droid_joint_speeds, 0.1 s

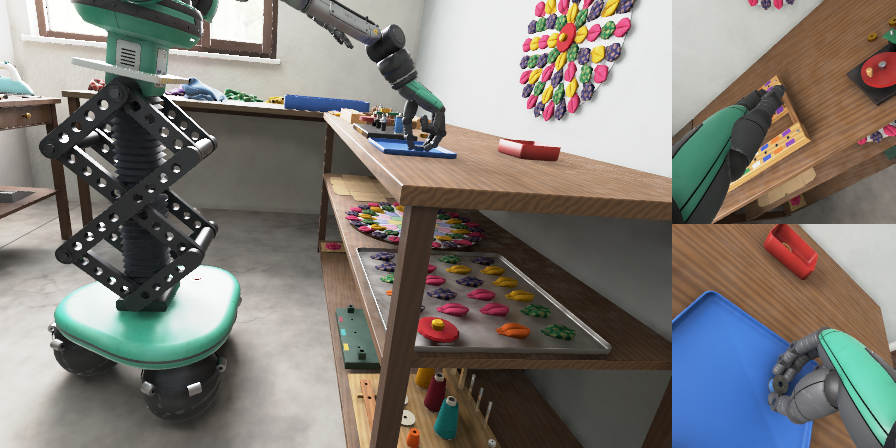R joints 84 47 -91 75 58 -47 44, 661 -271 819, 0 0 -100, 100 -3 0, 19, tips 15 30 125, 24 63 125, 6 63 125, -10 41 66, -21 39 60. L joints 18 126 -13 116 110 -40 21, 470 393 1054, -1 0 -100, -100 0 1, 29, tips 56 -104 74, 27 -143 97, 5 -153 102, -18 -145 97, -39 -121 88. Torso joints 232. Base. Camera 375 -1148 916, 12 94 -31, 99 -10 9

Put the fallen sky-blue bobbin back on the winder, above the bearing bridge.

[0.00, 0.00, 0.00, 0.00, 0.00, 0.00, 0.00, 0.96, 0.010, 0.109, -0.039, -0.005, -0.059, -0.015, -0.009, -0.057, -0.019, 0.001, 0.000, -0.021, 0.003, 0.000, -0.021, 0.00, 0.00, 0.00, 0.00, 0.00, 0.00, 0.00, 0.69, 0.000, 0.000, 0.000, 0.000, 0.000, 0.000, 0.000, 0.000, 0.000, 0.000, 0.000, 0.000, 0.000, 0.000, 0.000, 0.000, 0.000, 0.000, 0.00]
